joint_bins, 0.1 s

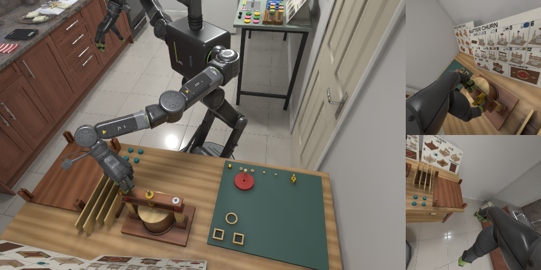R joints 40 114 -2 138 108 -73 44, 273 -318 437, 0 0 -100, 100 0 0, 96, tips 15 -12 123, 21 106 124, 4 106 125, -13 107 122, -28 104 102. L joints 86 9 -67 26 33 -111 110, 625 298 259, 0 1 -100, 23 -97 0, 41, tips 15 -19 125, 23 -74 125, 6 -74 126, -10 -40 66, -21 -39 60. Torso joints 369. Base. Camera 696 861 1042, -42 -52 -74, -74 67 -4

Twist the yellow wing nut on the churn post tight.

128 128 128 128 128 128 128 255 128 128 128 128 128 128 128 128 128 128 128 128 128 128 128 126 130 128 132 128 130 128 108 128 128 128 128 128 128 128 128 128 128 128 128 128 128 128 128 128 128 128
